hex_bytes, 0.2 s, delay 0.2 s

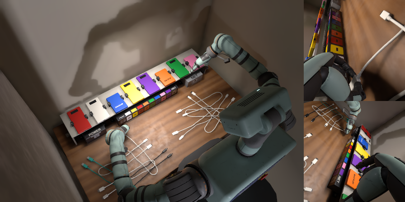R 276 1027 863, -3 100 8, -94 0 -34, 61, tips 13 -11 103, 13 89 104, 5 37 62. L -132 1255 593, -27 95 17, -54 0 -84, 5, tips 15 -26 90, 15 -51 91, 5 -37 54. Base. Camera 2074, 2 84 54, 100 -2 0

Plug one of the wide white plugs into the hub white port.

8008008008008008003FE80080080080080080080080080083E7D075F82D803886FFF800800800800800800800800800800800800
